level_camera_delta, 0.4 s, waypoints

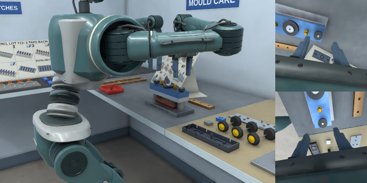R 181 217 1054, -1 100 0, 84 1 55, 59. L 78 216 1216, 0 100 1, -55 -1 83, 55. Base. Camera 1178, 0 27 96, 100 2 0

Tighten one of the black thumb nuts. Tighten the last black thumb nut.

R489441454500500500511 L454442511500500500515 B500500500
